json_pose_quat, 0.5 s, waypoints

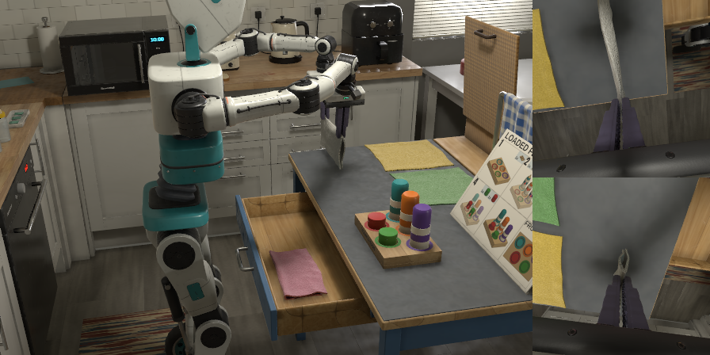R 547 76 1014, 0 21 -98, -100 -2 -1, 5. L 541 273 1013, 0 0 -100, -100 -2 0, 5. Base. Camera 3 -1851 1776, 13 90 -42, 99 -16 -3
{"right": {"position": [0.547, 0.076, 1.014], "rotation": [0.079, -0.711, 0.695, 0.074], "gripper": 0.005}, "left": {"position": [0.541, 0.273, 1.013], "rotation": [0.001, 0.713, -0.701, -0.002], "gripper": 0.005}, "base": [0.000, 0.000, 0.000]}

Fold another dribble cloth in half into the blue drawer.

{"right": {"position": [0.514, 0.050, 1.014], "gripper": 0.006}, "left": {"position": [0.508, 0.247, 1.013], "gripper": 0.006}}
